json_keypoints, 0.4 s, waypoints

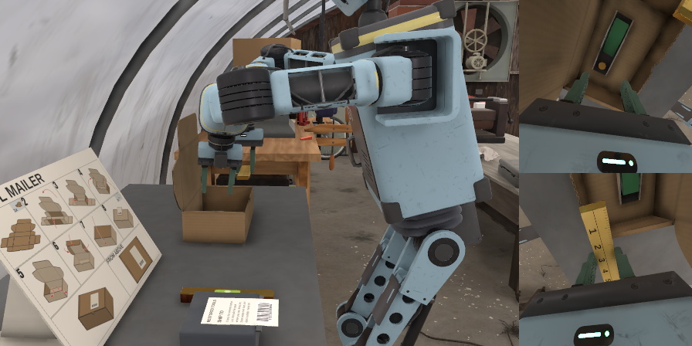R 403 -140 136, -1 -1 -100, 100 1 -1, 33. L 456 59 128, 13 -15 -98, -97 -22 -9, 58. Base. Camera 255 1182 446, 8 -97 -24, -100 -8 0
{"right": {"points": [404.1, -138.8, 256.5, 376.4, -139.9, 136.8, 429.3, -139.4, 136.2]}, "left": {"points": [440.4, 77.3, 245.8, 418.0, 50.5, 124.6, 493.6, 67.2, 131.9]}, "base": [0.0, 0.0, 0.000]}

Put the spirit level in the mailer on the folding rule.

{"right": {"points": [415.9, -30.6, 245.7, 404.8, -31.1, 125.8, 425.0, -30.9, 125.6]}, "left": {"points": [420.1, 181.7, 231.3, 402.0, 148.8, 110.9, 463.7, 196.1, 113.8]}, "base": [0.2, -0.1, 0.000]}
